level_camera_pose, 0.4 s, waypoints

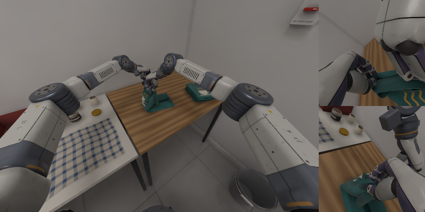R -47 361 543, -8 100 2, -87 -8 49, 1, tips 16 43 122, 21 59 125, 4 59 125, -13 55 121, -28 57 109. L -86 360 671, 13 95 28, -73 28 -62, 0, tips 15 -46 122, 22 -59 125, 4 -59 124, -12 -55 122, -28 -58 109. Base. Head 6 42. Camera 524, 0 67 74, 100 0 0
R488590386492600502413492549001t500500500i500500500m500500500r500500500l500500500 L478590418513595528427528438000t500500500i500500500m500500500r500500500l500500500 B500500500 E500500

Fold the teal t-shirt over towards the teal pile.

R501600389490599500414491551000t501510496i499492498m500497499r500499500 L492599421514592536430535437000t501492497i499509497m500502499
